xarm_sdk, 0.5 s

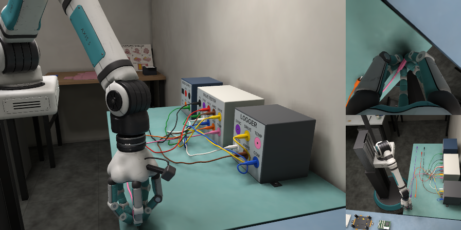R 316 -505 18, -1 -11 -99, -92 39 -3, 18, tips 0 -16 146, 18 -6 146, 9 13 146, -11 17 147, -18 -6 147. Base. Camera 217 -1003 393, 33 90 -29, 94 -35 -1
arm.set_servo_cartesian([315.6, -504.9, 18.3, -178.2, -5.9, -113.4])
arm.set_gripper_position(99)
arm.move_thumb(0.0, -15.7, 146.0)
arm.move_index(17.6, -5.8, 146.3)
arm.move_middle(9.5, 12.6, 146.0)
arm.move_ring(-11.3, 16.7, 146.8)
arm.move_little(-17.6, -6.4, 146.9)
base.move(0.0, 0.0, 0.0)

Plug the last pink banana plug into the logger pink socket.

arm.set_servo_cartesian([315.3, -505.1, 24.0, -178.3, -5.8, -113.4])
arm.set_gripper_position(28)
arm.move_thumb(0.0, -10.0, 142.8)
arm.move_index(8.4, -2.6, 140.5)
arm.move_middle(4.1, 6.3, 140.7)
arm.move_ring(-4.1, 6.0, 140.6)
arm.move_little(-6.2, -1.9, 140.6)
base.move(0.1, 0.0, 0.0)
